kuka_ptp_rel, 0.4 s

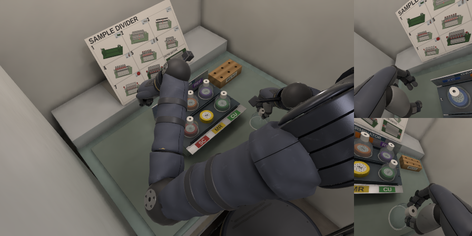R joints 2 5 -56 117 -34 -105 69, 349 -23 167, 0 -1 -100, 91 -42 0, 17, tips 15 30 124, 24 62 125, 6 61 125, -10 42 56, -22 41 51. L joints 21 39 -27 112 12 -92 62, 528 307 235, 1 0 -100, -84 -54 -1, 31, tips 15 -24 124, 24 -70 125, 7 -70 125, -10 -40 66, -21 -39 60. Torso joints 883. Base. Camera 18 456 836, 55 -24 -80, -48 -88 -6

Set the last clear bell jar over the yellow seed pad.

R: PTP_REL {A1 8.77, A2 -5.80, A3 -1.59, A4 -7.24, A5 8.16, A6 5.05, A7 -10.55}
R: GRIP(1.9)
L: PTP_REL {A1 0.08, A2 0.04, A3 0.05, A4 0.14, A5 0.09, A6 -0.19, A7 -0.03}
L: GRIP(31.8)
SET_torso({t1 -1.2})
